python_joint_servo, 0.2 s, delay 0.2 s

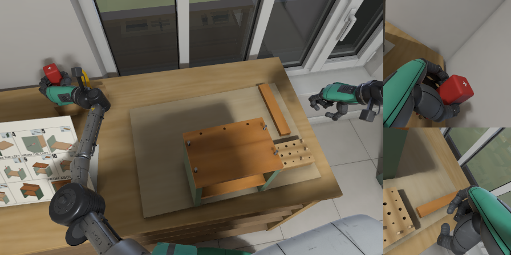R joints 78 50 -58 87 91 -73 -22, 571 -197 188, -1 0 -100, 60 80 0, 10, tips 17 29 106, 18 65 108, 7 43 74, -10 41 66, -21 39 59. L joints 61 55 -53 57 -9 -67 170, 627 691 187, 81 53 -24, 55 -83 1, 39, tips 15 -17 125, 21 -71 125, 4 -72 125, -13 -71 122, -28 -72 110. Torso joints 278. Base. Camera 78 174 880, 50 4 -87, 9 -100 1
right.servo_j([1.361, 0.877, -1.017, 1.510, 1.592, -1.276, -0.376])
right.gripper.move(0.010)
right.move_thumb(0.017, 0.029, 0.106)
right.move_index(0.018, 0.065, 0.108)
right.move_middle(0.007, 0.043, 0.074)
right.move_ring(-0.010, 0.041, 0.066)
right.move_little(-0.021, 0.039, 0.059)
left.servo_j([1.069, 0.968, -0.919, 1.000, -0.153, -1.174, 2.973])
left.gripper.move(0.039)
left.move_thumb(0.015, -0.017, 0.125)
left.move_index(0.021, -0.071, 0.125)
left.move_middle(0.004, -0.072, 0.125)
left.move_ring(-0.013, -0.071, 0.122)
left.move_little(-0.028, -0.072, 0.110)
torso.move(0.278)
base.move(0.000, 0.000, 0.000)

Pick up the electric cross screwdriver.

right.servo_j([1.360, 0.879, -1.016, 1.513, 1.594, -1.277, -0.376])
right.move_index(0.018, 0.064, 0.108)
right.move_ring(-0.010, 0.040, 0.065)
left.servo_j([1.081, 0.980, -0.907, 1.024, -0.142, -1.189, 2.945])
left.gripper.move(0.023)
left.move_thumb(0.016, -0.036, 0.122)
left.move_index(0.021, -0.063, 0.125)
left.move_middle(0.004, -0.066, 0.124)
left.move_ring(-0.013, -0.070, 0.121)
left.move_little(-0.028, -0.067, 0.110)
